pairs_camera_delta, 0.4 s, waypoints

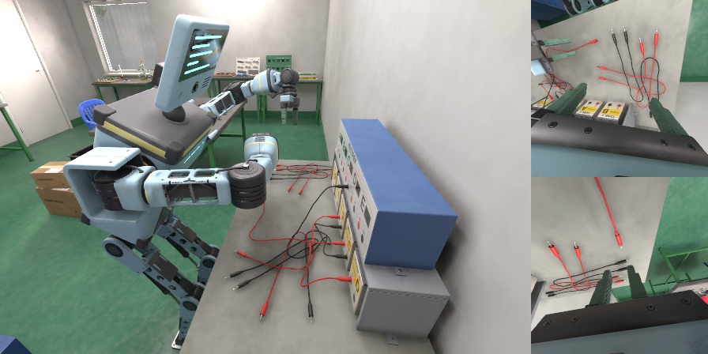R -1 -28 1078, 6 47 88, -100 -3 8, 28. L 118 -261 1177, 2 98 18, 50 -17 85, 110. Base. Camera 1444, -3 -86 -51

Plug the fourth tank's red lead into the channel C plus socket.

R: position x=-3 y=+81 z=+72 rotation rx=-0.1 ry=-2.7 rz=-2.4 | L: position x=+0 y=+0 z=+0 | base forward=+0 left=+0 turn_left=+0.0
